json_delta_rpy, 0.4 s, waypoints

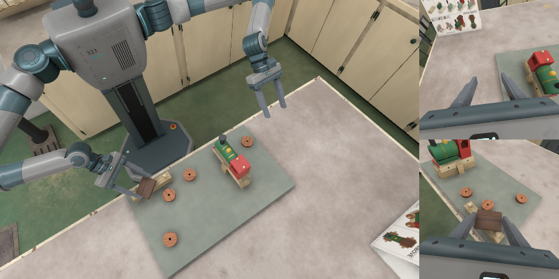R 551 -149 102, 52 44 -73, 64 -77 0, 78. L 616 430 224, 66 0 -75, 0 -100 0, 71. Base. Camera 937 -64 1008, -40 24 -88, 55 83 -3

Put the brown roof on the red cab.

{"right": {"position": {"x": -4.7, "y": -0.2, "z": -41.8}, "rotation": {"roll": -1.4, "pitch": 2.9, "yaw": -0.3}, "grip": 0.53}, "left": {"position": {"x": 1.6, "y": -0.4, "z": -0.7}, "rotation": {"roll": 0.3, "pitch": 0.0, "yaw": 0.2}}, "base": {"forward": -0.1, "left": -0.1, "turn_left": 0.0}}
